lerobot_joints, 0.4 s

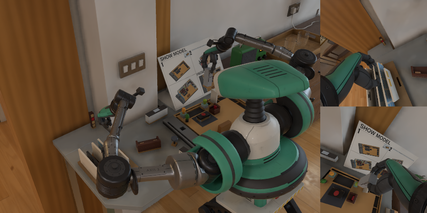R joints 128 68 -103 99 88 -73 42, 560 -313 240, -9 14 -99, 99 -13 -11, 29, tips 15 24 124, 24 67 126, 6 68 125, -10 42 56, -22 41 51. L joints 124 72 -102 118 71 -76 59, 524 280 205, 0 0 -100, -98 -18 0, 42, tips 15 -18 124, 24 -75 125, 6 -75 125, -10 -40 66, -21 -39 60. Torso joints 202. Base. Camera -405 777 1070, 63 -50 -59, -63 -77 -1
{"right_j1.pos": 128.1, "right_j2.pos": 68.4, "right_j3.pos": -103.2, "right_j4.pos": 99.5, "right_j5.pos": 87.6, "right_j6.pos": -73.1, "right_j7.pos": 42.0, "right_grip.pos": 30, "right_thumb_x.pos": 14.8, "right_thumb_y.pos": 23.6, "right_thumb_z.pos": 124.2, "right_index_x.pos": 24.0, "right_index_y.pos": 67.4, "right_index_z.pos": 125.7, "right_middle_x.pos": 6.0, "right_middle_y.pos": 68.2, "right_middle_z.pos": 125.1, "right_ring_x.pos": -10.3, "right_ring_y.pos": 41.8, "right_ring_z.pos": 56.1, "right_little_x.pos": -21.8, "right_little_y.pos": 41.1, "right_little_z.pos": 51.0, "left_j1.pos": 124.3, "left_j2.pos": 71.8, "left_j3.pos": -102.2, "left_j4.pos": 117.7, "left_j5.pos": 70.8, "left_j6.pos": -75.7, "left_j7.pos": 58.6, "left_grip.pos": 44, "left_thumb_x.pos": 15.0, "left_thumb_y.pos": -18.5, "left_thumb_z.pos": 124.3, "left_index_x.pos": 23.8, "left_index_y.pos": -75.0, "left_index_z.pos": 125.2, "left_middle_x.pos": 6.3, "left_middle_y.pos": -75.5, "left_middle_z.pos": 125.5, "left_ring_x.pos": -9.7, "left_ring_y.pos": -39.9, "left_ring_z.pos": 65.9, "left_little_x.pos": -21.4, "left_little_y.pos": -38.9, "left_little_z.pos": 59.7, "t1.pos": 202.2, "forward.pos": 0.0, "left.pos": 0.0, "turn_left.pos": 0.0}

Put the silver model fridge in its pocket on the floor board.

{"right_j1.pos": 126.2, "right_j2.pos": 74.0, "right_j3.pos": -104.1, "right_j4.pos": 90.3, "right_j5.pos": 94.2, "right_j6.pos": -71.2, "right_j7.pos": 22.9, "right_grip.pos": 15, "right_thumb_x.pos": 16.8, "right_thumb_y.pos": 38.8, "right_thumb_z.pos": 120.3, "right_index_x.pos": 22.8, "right_index_y.pos": 58.4, "right_index_z.pos": 123.5, "right_middle_x.pos": 6.4, "right_middle_y.pos": 62.3, "right_middle_z.pos": 123.4, "right_ring_x.pos": -10.5, "right_ring_y.pos": 42.0, "right_ring_z.pos": 56.0, "right_little_x.pos": -21.0, "right_little_y.pos": 40.3, "right_little_z.pos": 51.3, "left_j1.pos": 124.6, "left_j2.pos": 71.9, "left_j3.pos": -102.1, "left_j4.pos": 117.8, "left_j5.pos": 70.9, "left_j6.pos": -75.9, "left_j7.pos": 58.5, "left_grip.pos": 44, "left_thumb_x.pos": 15.0, "left_thumb_y.pos": -18.6, "left_thumb_z.pos": 124.3, "left_index_x.pos": 23.7, "left_index_y.pos": -75.1, "left_index_z.pos": 125.2, "left_middle_x.pos": 6.3, "left_middle_y.pos": -75.5, "left_middle_z.pos": 125.5, "left_ring_x.pos": -9.8, "left_ring_y.pos": -39.9, "left_ring_z.pos": 66.0, "left_little_x.pos": -21.2, "left_little_y.pos": -38.9, "left_little_z.pos": 59.7, "t1.pos": 200.2, "forward.pos": 0.0, "left.pos": 0.1, "turn_left.pos": 0.0}
